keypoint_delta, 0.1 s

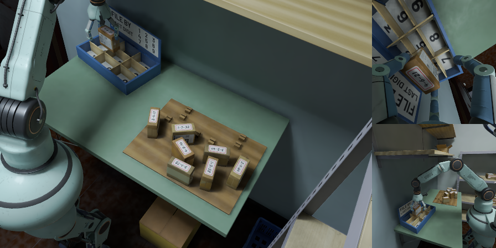R -290 881 1185, 0 100 -1, -98 0 22, 98, tips 0 -62 147, 45 26 146, -48 29 146. Base. Camera 1047, 6 78 63, 100 -8 0

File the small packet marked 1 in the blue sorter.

R499499551496501504505501502t500503499i500500500m502498500 B500500500
